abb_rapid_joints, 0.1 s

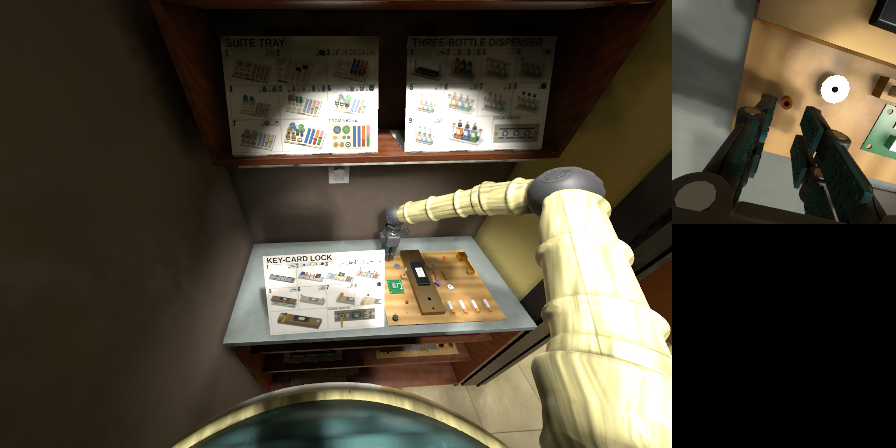R joints 100 35 44 85 -76 -51 -49, 819 -274 60, 0 0 -100, -100 0 0, 26. Torso joints 837. Base. Camera 134 -5 845, 76 -3 -65, -5 -100 0
MoveAbsJ [99.8,34.9,44.1,84.7,-75.6,-51.3,-48.8], vmax, fine, tool0;
g_MoveTo 26.3;
Set_torso [837.3];
Set_base [0.0,0.0,0.0];

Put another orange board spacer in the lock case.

MoveAbsJ [99.8,34.8,44.1,84.8,-75.6,-51.3,-48.6], vmax, fine, tool0;
